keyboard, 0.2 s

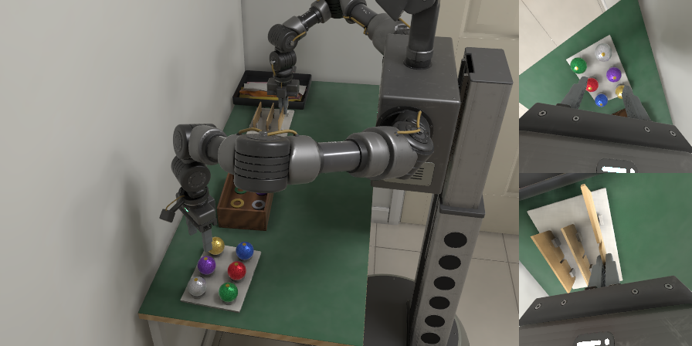R 51 1050 1748, 0 100 0, 98 0 -21, 3. L -180 943 972, 0 100 0, -58 0 81, 63. Base. Camera 1120, -2 61 79, 100 4 0

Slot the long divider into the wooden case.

R> a1 r23 s4 x3
